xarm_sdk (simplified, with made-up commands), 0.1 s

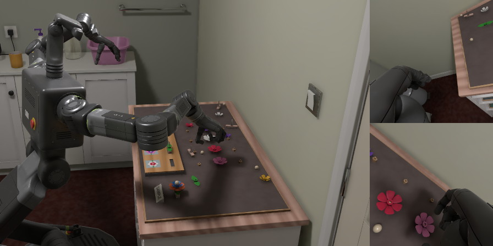R 521 -374 94, 2 -2 -100, 91 -42 2, 33, tips 16 13 109, 16 80 110, 6 44 74, -10 41 65, -21 39 59. L 401 337 264, 0 0 -100, -100 0 0, 96, tips 15 12 123, 21 -106 124, 4 -106 125, -13 -107 122, -28 -104 102. Base. Camera -379 -1551 893, 50 75 -43, 84 -54 2
right.set_servo_cartesian([521.0, -373.5, 94.4, 178.6, 0.9, 65.0])
right.set_gripper_position(295)
right.move_thumb(15.7, 13.5, 109.1)
right.move_index(15.5, 80.0, 109.9)
right.move_middle(6.5, 43.7, 74.2)
right.move_ring(-9.8, 40.7, 65.3)
right.move_little(-21.0, 39.0, 59.5)
left.set_servo_cartesian([400.5, 337.3, 264.0, -179.9, 0.1, -90.0])
left.set_gripper_position(850)
left.move_thumb(15.1, 12.0, 123.1)
left.move_index(21.1, -105.6, 124.2)
left.move_middle(4.0, -106.2, 125.3)
left.move_ring(-12.6, -106.9, 121.5)
left.move_little(-28.2, -104.4, 102.2)
base.move(0.0, 0.0, 0.0)

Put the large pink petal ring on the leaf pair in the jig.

right.set_servo_cartesian([539.6, -397.3, 66.2, 179.5, 0.3, 66.1])
right.move_thumb(15.7, 13.4, 109.2)
right.move_index(15.6, 80.2, 109.9)
right.move_middle(6.5, 43.7, 74.3)
right.move_ring(-9.9, 39.9, 66.0)
right.move_little(-20.6, 39.0, 59.5)
left.set_servo_cartesian([400.5, 337.3, 264.3, -180.0, 0.1, -90.0])
